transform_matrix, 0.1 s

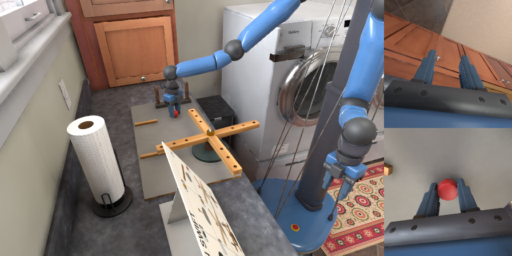R 663 -281 36, -1 0 -100, -83 -56 0, 34. L 301 421 70, 4 4 -100, -22 98 3, 45. Base. Camera 860 797 683, -21 -80 -56, -96 28 -4
right matrix: 0.562 -0.827 -0.007 0.663 -0.827 -0.562 0.002 -0.281 -0.006 0.004 -1.000 0.036; gripper: 0.034
left matrix: -0.975 -0.220 0.036 0.301 -0.218 0.975 0.035 0.421 -0.043 0.026 -0.999 0.070; gripper: 0.045
base: 0.000 0.000 0.000

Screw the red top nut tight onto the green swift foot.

right matrix: 0.566 -0.825 -0.007 0.663 -0.825 -0.566 0.002 -0.281 -0.005 0.004 -1.000 0.040; gripper: 0.031
